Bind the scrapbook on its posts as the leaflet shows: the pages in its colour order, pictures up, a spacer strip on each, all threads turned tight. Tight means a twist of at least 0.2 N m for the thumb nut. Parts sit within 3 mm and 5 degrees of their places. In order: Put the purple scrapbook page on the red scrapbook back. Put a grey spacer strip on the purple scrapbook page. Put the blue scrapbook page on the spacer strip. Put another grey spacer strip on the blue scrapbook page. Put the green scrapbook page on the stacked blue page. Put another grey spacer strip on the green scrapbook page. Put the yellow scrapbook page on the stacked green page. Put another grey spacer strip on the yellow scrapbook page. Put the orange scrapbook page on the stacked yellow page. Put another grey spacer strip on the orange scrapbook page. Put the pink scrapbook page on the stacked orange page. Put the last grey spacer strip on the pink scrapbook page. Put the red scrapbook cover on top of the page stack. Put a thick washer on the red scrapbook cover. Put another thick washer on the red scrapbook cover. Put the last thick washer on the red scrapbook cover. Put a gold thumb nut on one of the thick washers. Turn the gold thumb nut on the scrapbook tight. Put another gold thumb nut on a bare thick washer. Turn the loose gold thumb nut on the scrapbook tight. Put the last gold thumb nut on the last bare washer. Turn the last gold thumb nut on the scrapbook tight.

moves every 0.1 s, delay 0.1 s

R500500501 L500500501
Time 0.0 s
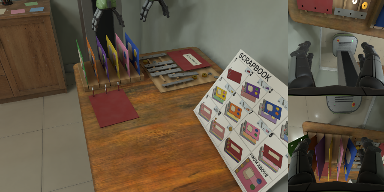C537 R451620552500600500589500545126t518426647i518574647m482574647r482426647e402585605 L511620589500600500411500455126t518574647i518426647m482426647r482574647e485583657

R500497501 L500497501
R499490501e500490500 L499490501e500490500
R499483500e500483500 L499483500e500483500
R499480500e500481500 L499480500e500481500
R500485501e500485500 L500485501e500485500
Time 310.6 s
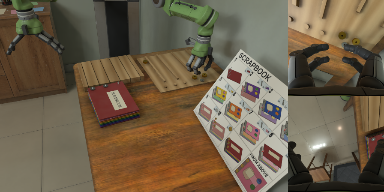C537 R387620475500600500600500505126t518400627i518603629m482601629r482397628e398571551 L562652495500600500575500566034t518525631i518475631m482475630r482525631e520585561

L518498502500515500500
L516502502500513499500
L511508502500509499500
L505511501
L501509501500501500500
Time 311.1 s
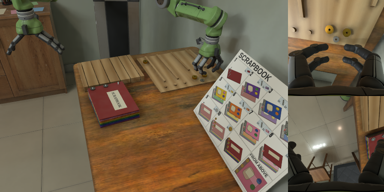C537 R387620475500600500600500505126t518400627i518603629m482601629r482397628e398571551 L570654496500600500588500547035t518525631i518475631m482475630r482525631e525585558

hold
hold
hold
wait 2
L498499501
hold
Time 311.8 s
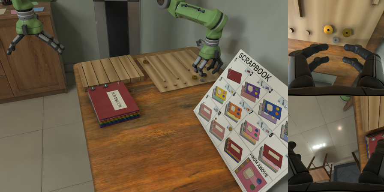C537 R387620475500600500600500505126t518400627i518603629m482601629r482397628e398571551 L570655496500600500588500547035t518525631i518475631m482475630r482525631e525586558

hold
hold
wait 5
L500510501t500495500i500503500m500503500r500497500
L500520501t500497499i500502499m500502499r500498499
L500523500499500499500t500495498i500505498m500505498r500495498
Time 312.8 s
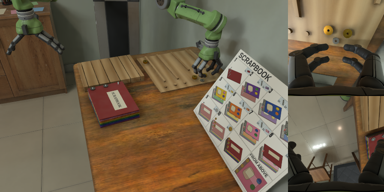C537 R387620475500600500600500505126t518400627i518603629m482601629r482397628e398571551 L570660496499600501588500547030t518522631i518476630m482477630r482524631e525587558

L500520500t500498500i500504500m500503500r500496500
L499517501t500500499i500502500m500502500r500497500
L499512501t500501501i500500501m500500501r500500501
L499506501t500501500i500501500m500501500r500499500
Lt500498500i500505499m500504499r500496499
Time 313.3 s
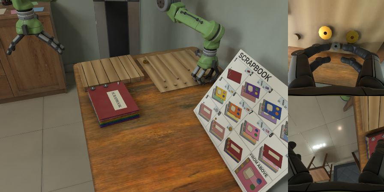C537 R387620475500600500600500505126t518400627i518603629m482601629r482397628e398571551 L570668495500600500588500547027t518521630i518479630m482479630r482521630e525589557

Lt500499500i500501500m500501500r500499500
L500499501t500497499i500504499m500504499r500496499
Lt500496501i500503501m500503501r500497501
Li500504501m500504501r500496501
Lt500496501i500504501m500504501r500496501
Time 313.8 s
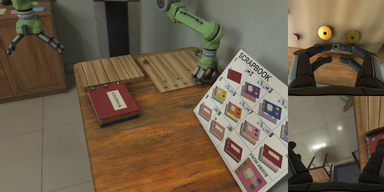C537 R387620475500600500600500505126t518400627i518603629m482601629r482397628e398571551 L570668495501600500588500547018t518518630i518483630m482483630r482517630e525589557

Lt500499500i500502500m500504500r500495500
Lt500501500i500499500m500505500r500495500
Lm500505500r500495500
Lm500505500r500495500
Lm500505500r500495500
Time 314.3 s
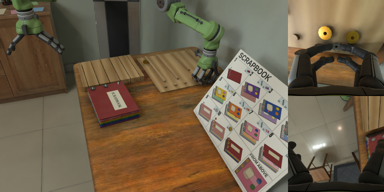C537 R387620475500600500600500505126t518400627i518603629m482601629r482397628e398571551 L570668495501600500588500547018t518517631i518484631m482489630r482510631e525589557

Lm500505500r500495500
Lt500498500i500501500m500502500r500498500
Lt500495499i500505498m500503498r500497498
Lt500496500i500502500m500503500r500497500
Lt500498499i500501499m500502499r500498499
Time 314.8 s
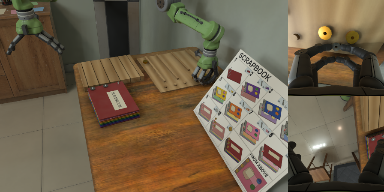C537 R387620475500600500600500505126t518400627i518603629m482601629r482397628e398571551 L570668495501600500588500547016t518516631i518484631m482493630r482506631e525589557

Lt500497498i500505497m500505497r500495497
Lt500496498i500507497m500506496r500494496
Lt500495498i500508497m500507496r500493496
Li500509496r500492496
Lt500494498m500508496
Lt500494497i500510495r500491495
hold
L499498501
L499490501
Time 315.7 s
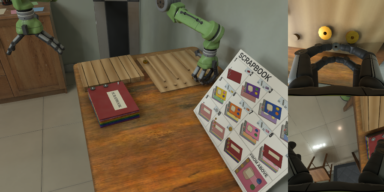C537 R387620475500600500600500505126t518400627i518603629m482601629r482397628e398571551 L570668495501600500588500547016t518515631i518484631m482494630r482505631e525589557

L498480500
L489474497
L477474495
L463480491500501500500
L453488489
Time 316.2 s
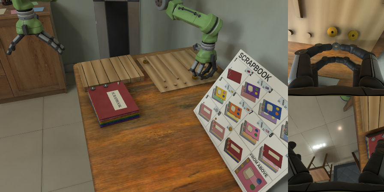C537 R387620475500600500600500505126t518400627i518603629m482601629r482397628e398571551 L565659494501600499588500547016t518515631i518484631m482494630r482505631e522588559

L449493488501502501500
L448493487
L448493487500502501500
L448493488
L449493488500501501500
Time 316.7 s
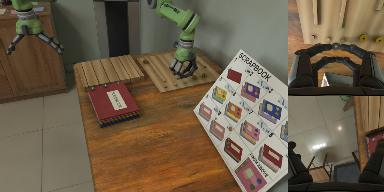C537 R387620475500600500600500505126t518400627i518603629m482601629r482397628e398571551 L539654487501600500589499545016t518515631i518484631m482494630r482505631e513587560

L449492487500502501500
L448492488
L448492488500501501500
L449493488500501501500i500509496r500493496
L450493487500502501500r500492495
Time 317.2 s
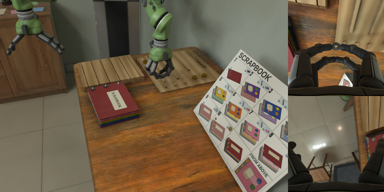C537 R387620475500600500600500505126t518400627i518603629m482601629r482397628e398571551 L510650479501600500591499542016t518515631i518484631m482494630r482505631e503584556

L449492488t500493496i500510495m500509495r500491495
L449492488500502501500t500494497i500509496m500508496r500492496
L449493488i500508496m500507496r500493496
Re500499499 L451495488t500495497r500494496e481495482
L460505490499501501500r500493496
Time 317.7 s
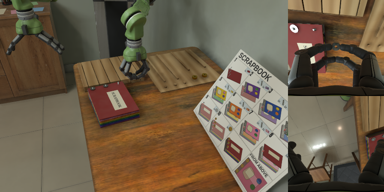C537 R387620475500600500600500505126t518400627i518603629m482601629r482397628e398571551 L485647473501600500592499540016t518515631i518484631m482494630r482505631e496580549

L470517494t500494496i500509495m500508495r500492495
L484520497t500494497i500508496m500507496r500493496
L495518499i500509495r500492495
L501510501t500493496i500510495m500509495r500491495
Lt500494497i500509496m500507496r500492496
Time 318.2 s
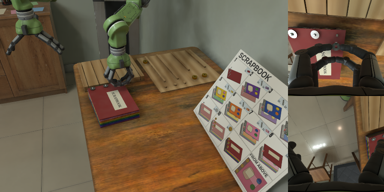C537 R387621475500600500600500505126t518400627i518603629m482601629r482397628e398571551 L472654469500600500592500539016t518515631i518484631m482494630r482505631e490581544

Lt500496497i500506497m500505497r500495497
Lt500497498i500505498m500504498r500496498
hold
hold
hold
L501500501
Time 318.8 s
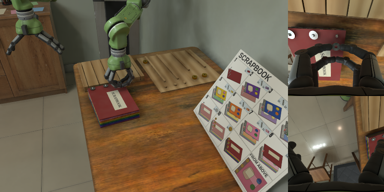C537 R387621475500600500600500505126t518400627i518603629m482601629r482397628e398571551 L472655469500600500592500539016t518515631i518484631m482494631r482506631e491581544

hold
hold
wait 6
L499499506e500496502
L497499512e500498507
L496500514e500502510
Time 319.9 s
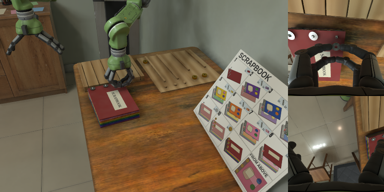C537 R387620475500600500600500505126t518400627i518603629m482601629r482397628e398570551 L471655471500600500592500539016t518515631i518484631m482494631r482506631e491581546

L496501514
L498500508
L499501503
L500502501
L500503501
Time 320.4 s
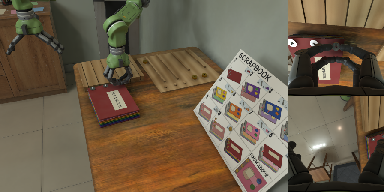C537 R387620475500600500600500505126t518400627i518603629m482601629r482397628e398570551 L470656475500600500592500539016t518515631i518484631m482494631r482506631e491582549

L501503501
L501503501
L500504501
L500505501
hold
